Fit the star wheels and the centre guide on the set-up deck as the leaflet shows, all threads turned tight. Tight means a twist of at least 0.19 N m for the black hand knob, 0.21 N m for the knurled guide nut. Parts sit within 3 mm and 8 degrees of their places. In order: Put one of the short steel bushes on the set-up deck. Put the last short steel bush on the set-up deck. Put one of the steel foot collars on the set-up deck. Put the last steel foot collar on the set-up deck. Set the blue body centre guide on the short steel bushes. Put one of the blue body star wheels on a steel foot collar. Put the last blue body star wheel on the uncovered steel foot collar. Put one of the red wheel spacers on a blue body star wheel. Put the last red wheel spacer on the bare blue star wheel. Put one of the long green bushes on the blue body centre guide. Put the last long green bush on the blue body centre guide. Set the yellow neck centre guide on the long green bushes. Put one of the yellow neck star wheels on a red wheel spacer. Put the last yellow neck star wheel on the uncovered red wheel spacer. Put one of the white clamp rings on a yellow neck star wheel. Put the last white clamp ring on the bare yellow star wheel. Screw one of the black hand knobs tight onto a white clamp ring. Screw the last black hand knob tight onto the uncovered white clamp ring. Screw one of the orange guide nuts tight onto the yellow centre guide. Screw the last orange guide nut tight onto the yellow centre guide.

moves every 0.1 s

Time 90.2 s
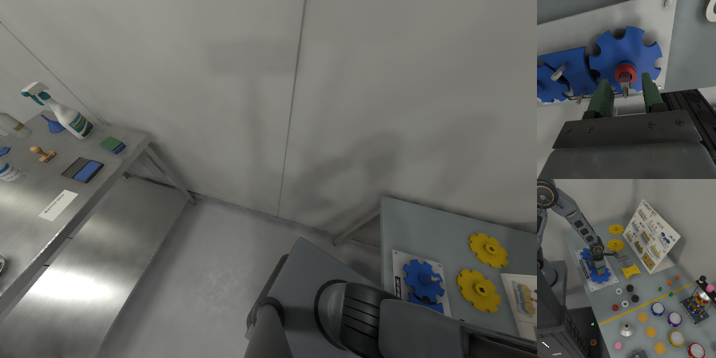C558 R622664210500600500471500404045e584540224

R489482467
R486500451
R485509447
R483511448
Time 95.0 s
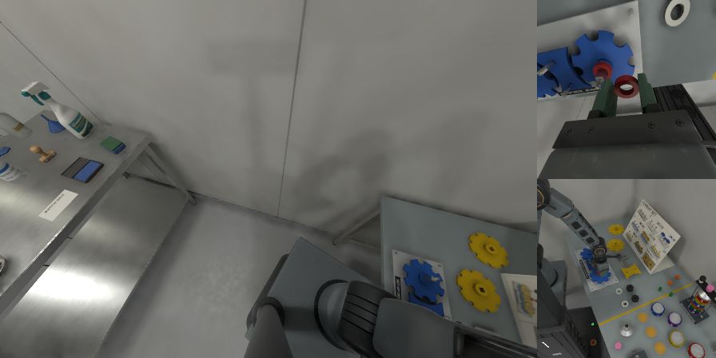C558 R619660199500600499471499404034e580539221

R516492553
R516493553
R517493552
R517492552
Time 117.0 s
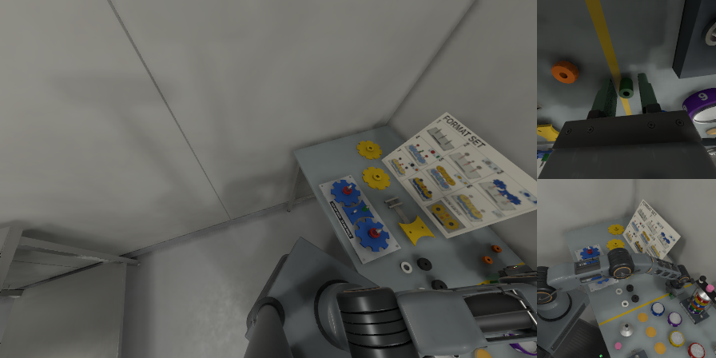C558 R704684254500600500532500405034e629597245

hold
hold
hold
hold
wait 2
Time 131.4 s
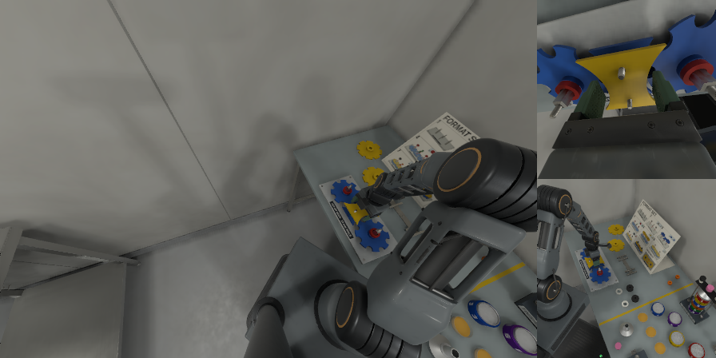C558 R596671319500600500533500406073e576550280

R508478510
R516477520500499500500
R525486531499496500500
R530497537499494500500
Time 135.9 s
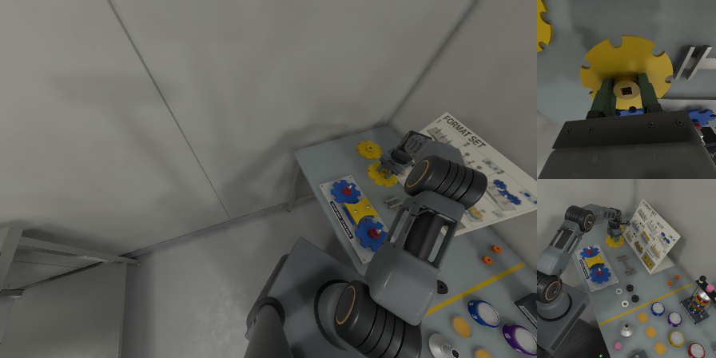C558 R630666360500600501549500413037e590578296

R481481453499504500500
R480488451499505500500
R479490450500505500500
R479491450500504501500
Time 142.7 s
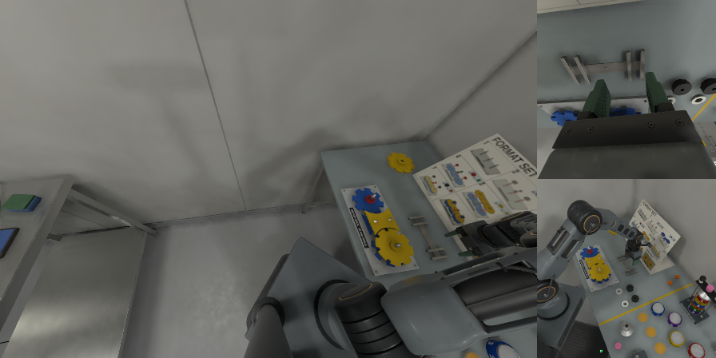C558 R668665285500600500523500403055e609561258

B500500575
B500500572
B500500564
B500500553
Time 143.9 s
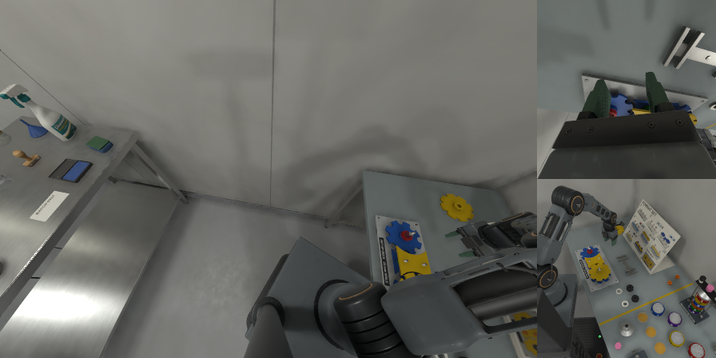C558 R668665284500600500523500403055e607561256

R500500501 B563501528
B564502530
B561502529
B554501524
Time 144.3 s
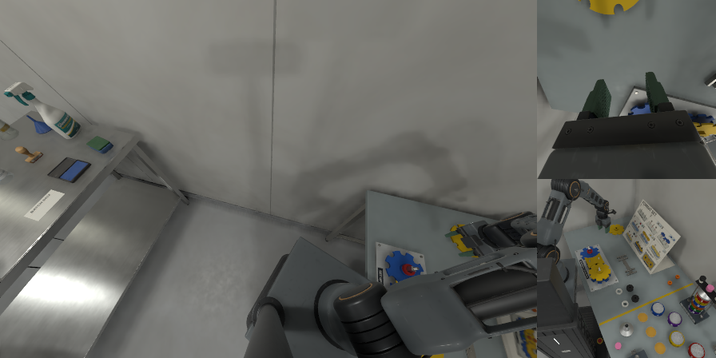C558 R668665284500600500523500403055e608561259

B544501518
B532501514
B518500509
hold
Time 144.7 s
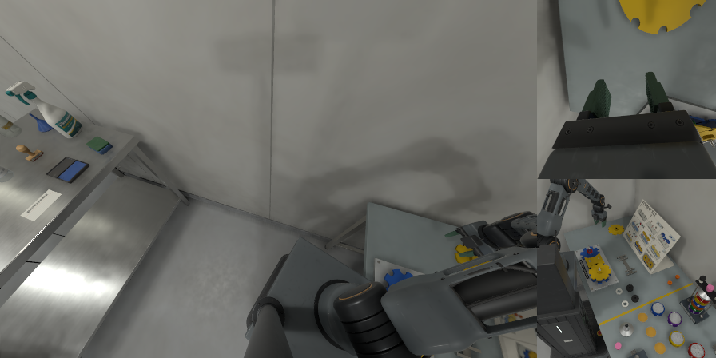C558 R668665284500600500523500403055e608561259

hold
hold
hold
R500500500
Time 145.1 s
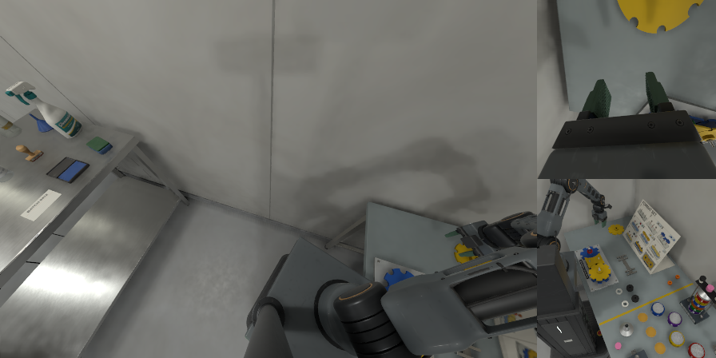C558 R668665284500600500523500403055e608561259

hold
hold
hold
R507501497
R515501494
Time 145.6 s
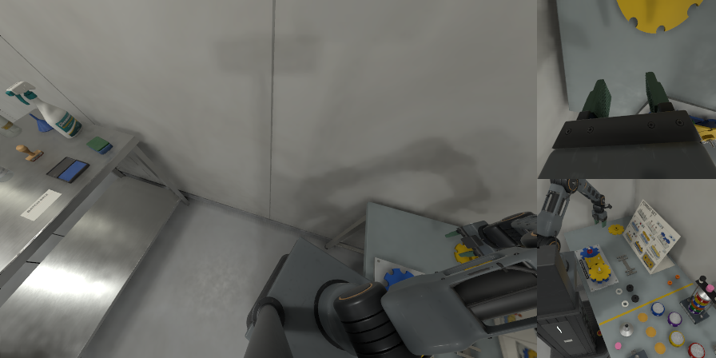C558 R669665284500600500523500403055e609562259

R527503490
R538504486
R544506484
R544507483
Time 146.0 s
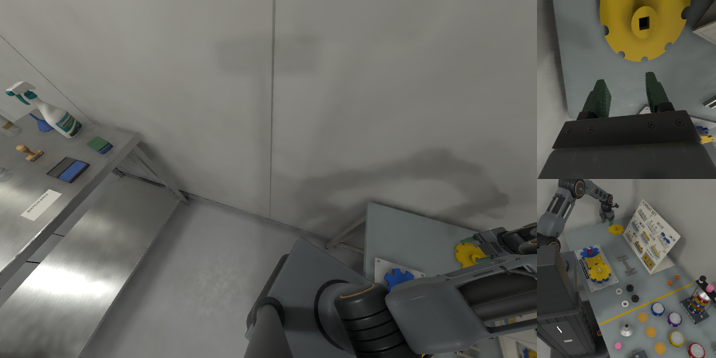C558 R683666279500600500523500403055e616571257

R539508485
R533509488
R522509492
R511509496
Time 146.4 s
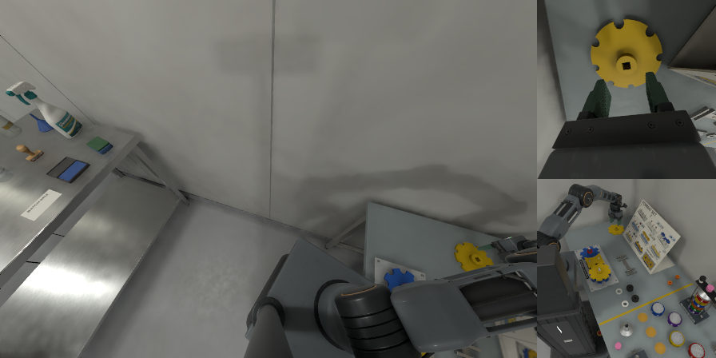C558 R697670274500600500523500403055e623583255

hold
R501502500
hold
hold
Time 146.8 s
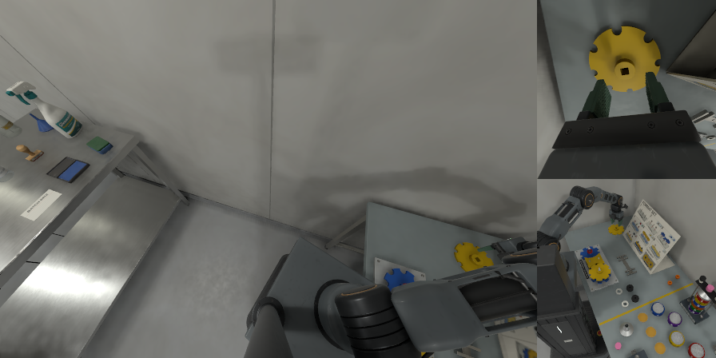C558 R698671273500600500523500403055e624585254

hold
R500507501
R500515502500501500500
R500523502
R500524502
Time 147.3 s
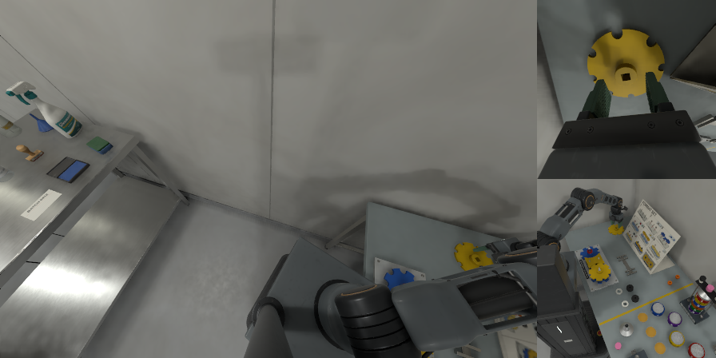C558 R698675274500600500522500403055e625589255

R500521501
R500515500
hold
R500502500
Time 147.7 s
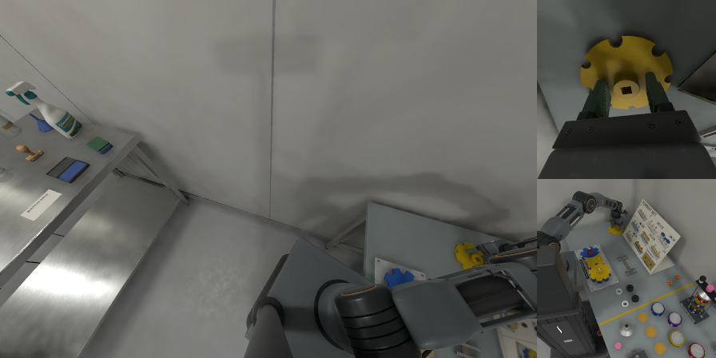C558 R698683274500600500522500402055e626593255

hold
R500500500500500500472
hold
hold
hold
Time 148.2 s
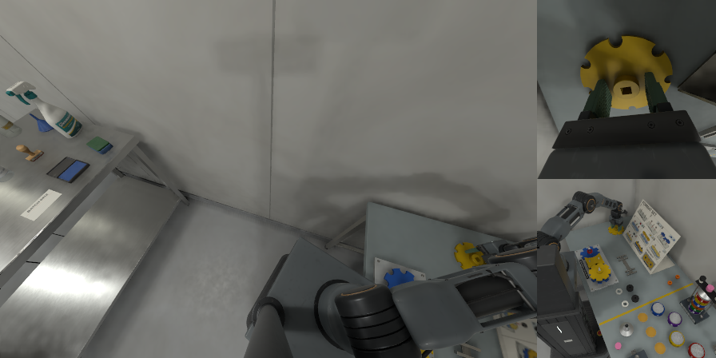C558 R698683274500600500522500402053e626593255

hold
hold
hold
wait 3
R500494500
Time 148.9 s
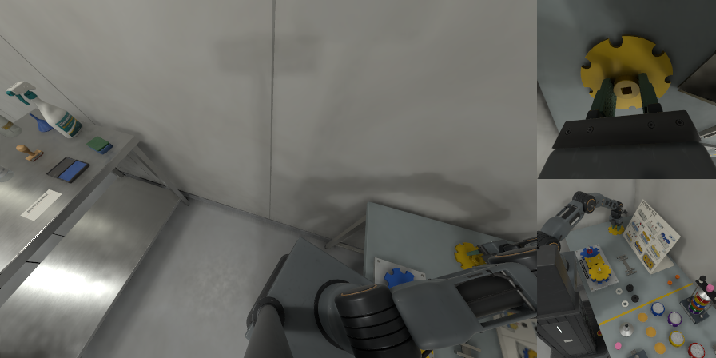C558 R698683274500600500522500402037e626593255

R499486500
R497473501
R492464503
R486466506500504500500
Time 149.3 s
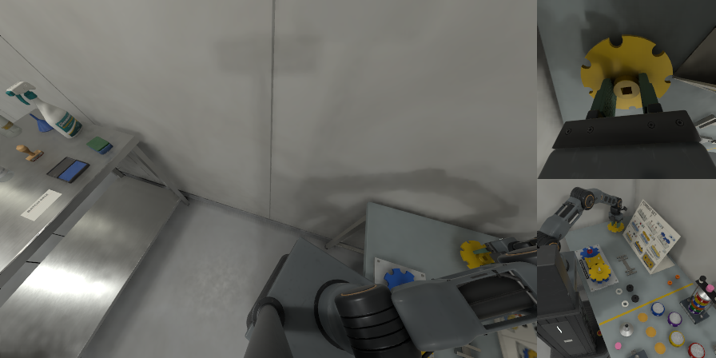C558 R696674274500600500522500402037e624585255

R479475507500508500500
R476481508500513501500
R474481509500517501500
R471480510500519500500
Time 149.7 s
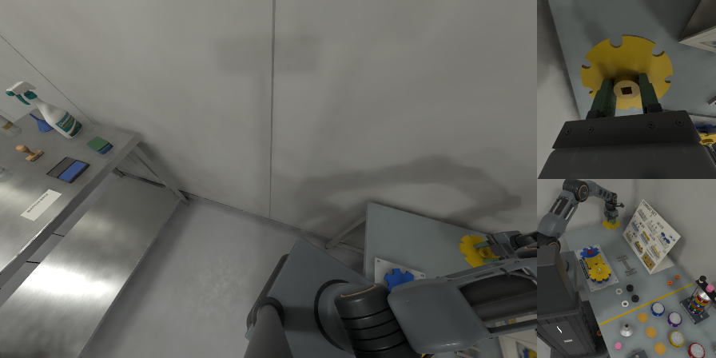C558 R687665278500600500505500400037e618572256

R467478512500520500500
R465478512500520501500
R466479512500518501500
R473483509500514500500
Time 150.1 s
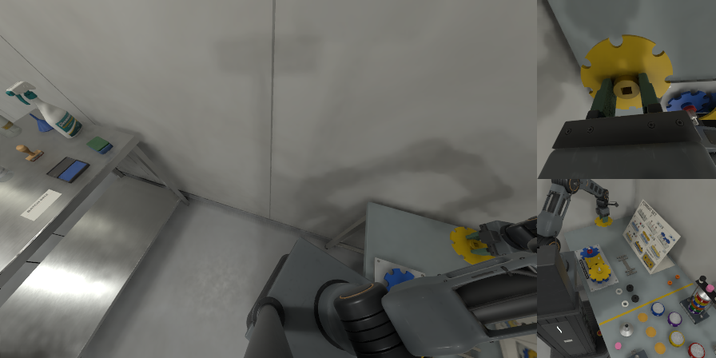C558 R673656282500600500477500403037e608559257

R482488506500509500500
R491495503500505501500
hold
hold
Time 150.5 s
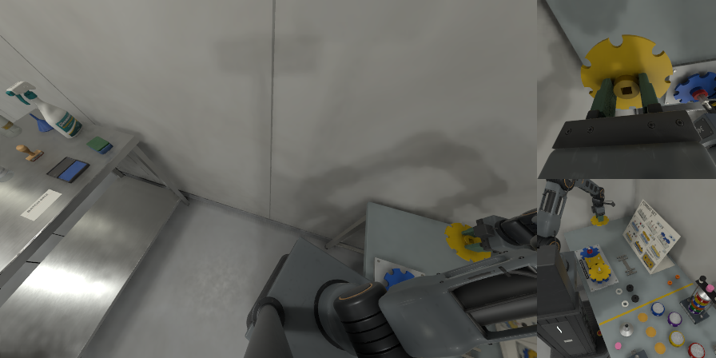C558 R668653284500600500468500405037e604556257

hold
hold
B495500502
B487500506
B477500511
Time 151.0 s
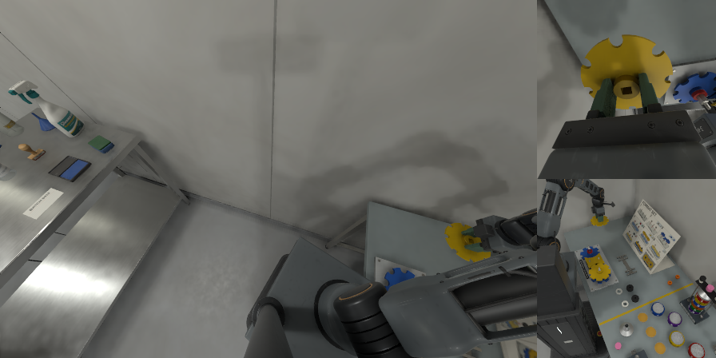C558 R668653284500600500468500405037e603556256

B467500515
B458499518
B450499522
R499499500 B444499525
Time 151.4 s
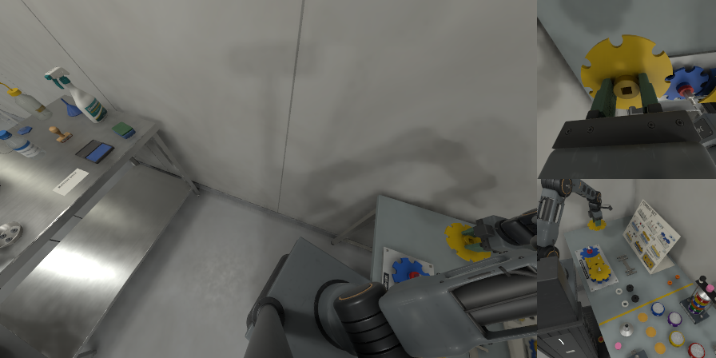C558 R668653284500600500469500405037e604556257

B438499527
B434498531
B430498533
B428498534
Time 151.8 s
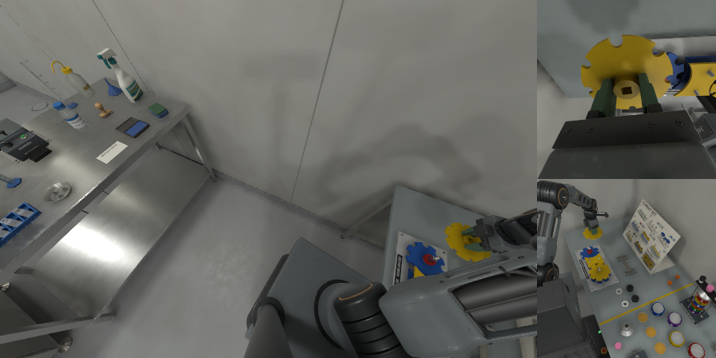C558 R668653284500600500469500405037e604556257

B427498533
B429498533
B431498532
B434498531
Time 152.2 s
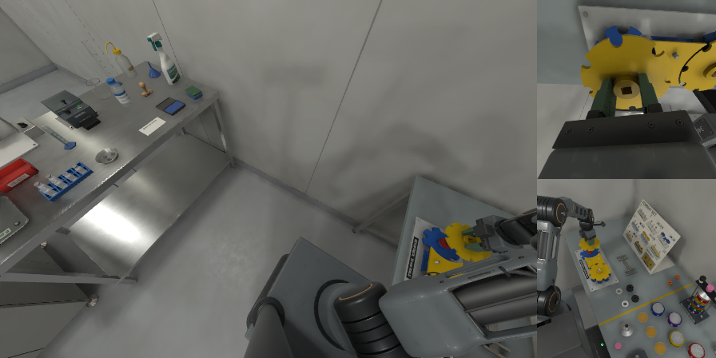C558 R668653284500600500469500405037e604556257

B439498529
B445499525
B453499521
B462499517
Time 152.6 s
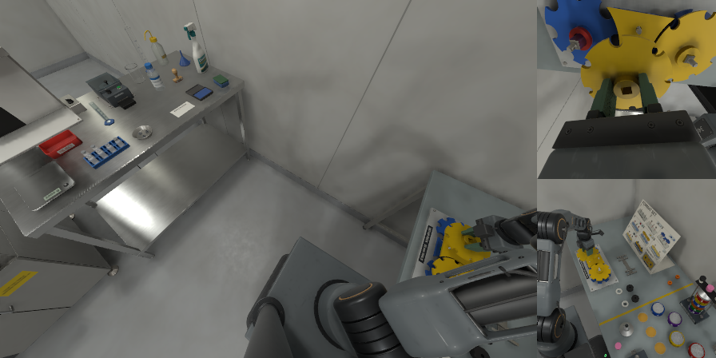C558 R668653284500600500469500405037e603556256

R501500501 B470499514
B479500509
B490500504
B497500497
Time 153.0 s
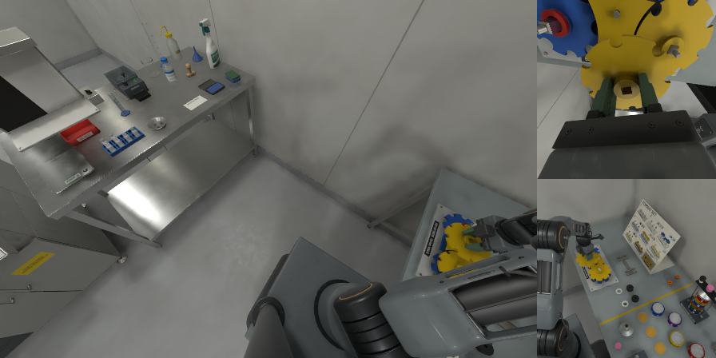C558 R668653284500600500469500405037e604556258

B500500484
B500500465
R501499498 B501500448
R501500498 B500500437
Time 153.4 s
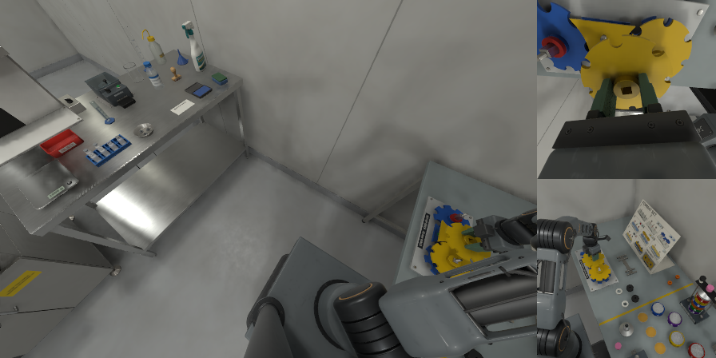C558 R668653284500600500469500405037e605556256

B500500432
B500500431
B500500435
B500500446
